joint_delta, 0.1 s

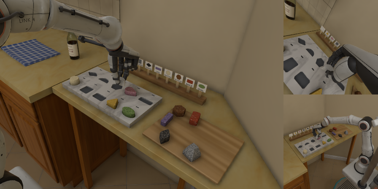R joints -11 11 104 -6 34 -13, 669 150 103, -1 -1 -100, 97 24 -1, 21, tips 21 45 176, 33 88 177, 9 87 178, -14 61 80, -31 59 72. Torso joints 484. Base. Camera 56 -392 604, 67 46 -58, 59 -81 4

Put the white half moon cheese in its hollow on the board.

R431536455346516728485t500510497i500497499m500494498r500500500l501499501 B500500500
